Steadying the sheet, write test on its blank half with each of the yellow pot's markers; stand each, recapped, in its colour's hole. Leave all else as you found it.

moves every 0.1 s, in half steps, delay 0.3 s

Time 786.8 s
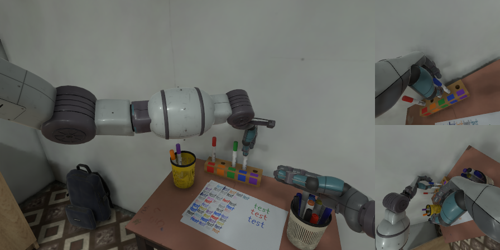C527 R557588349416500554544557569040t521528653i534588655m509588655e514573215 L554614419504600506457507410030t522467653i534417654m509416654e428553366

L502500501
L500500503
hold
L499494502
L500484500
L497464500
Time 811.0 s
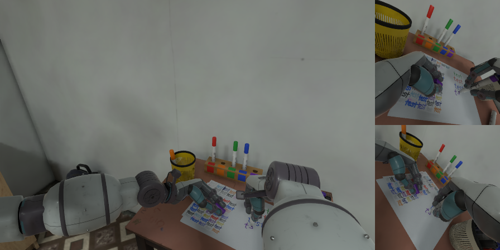C527 R547633360500600501505499600004t521545653i534569654m508569653e524567224 L522645375578553467475478406004t521458653i535432656m509434654e371591319

R496504489
R500504490
R503504490
R506504492
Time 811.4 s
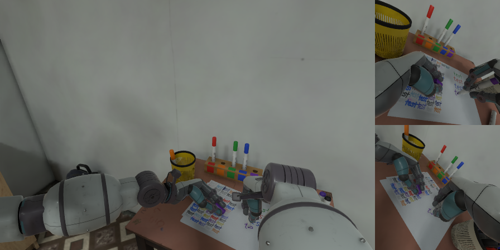C527 R544633359500600501505499600004t521545653i534569654m509569654e523567222 L522645375578553467475478406004t521458653i535432656m509434654e371591319

R509502494
R507498498
R503494500
R500494500
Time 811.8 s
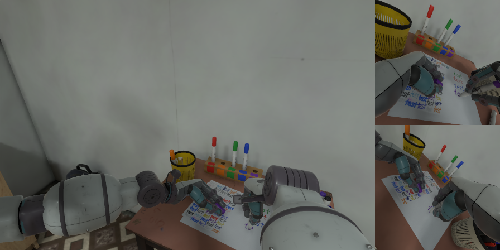C527 R545633357500600501505499600004t521545653i534569654m509569654e524567220 L522645375578553467475478406004t521458653i535432656m509434654e371591319

hold
hold
hold
R519500502
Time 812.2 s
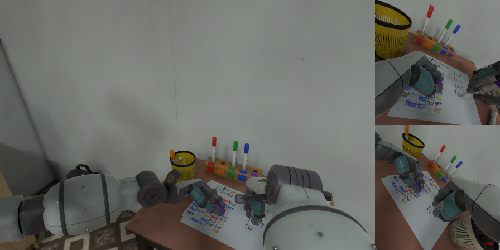C527 R546632357500600501505499600004t521545653i534569654m509570654e524566220 L522645375578553467475478406004t521458653i535432656m509434654e371591319

R533502503
R528506503
R510510503
R496508505
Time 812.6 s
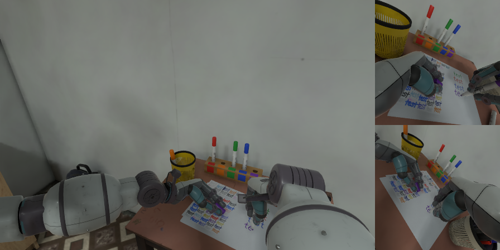C527 R548632357500600501505499600004t521545653i534569654m509570654e525566220 L522645375578553467475478406004t521458653i535432656m509434654e371591319

R492504507
R489504504
R490504500
R494504495
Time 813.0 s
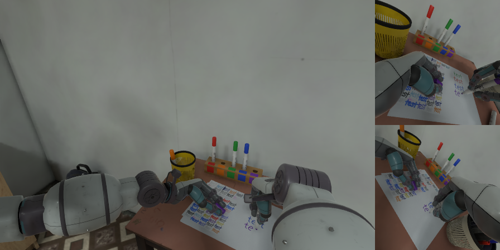C527 R550633358500600501505499600004t521545653i534569654m509570654e526565222 L522645375578553467475478406004t521458653i535432656m509434654e371591319

R498504493
R503504490
R506504489
R506504489
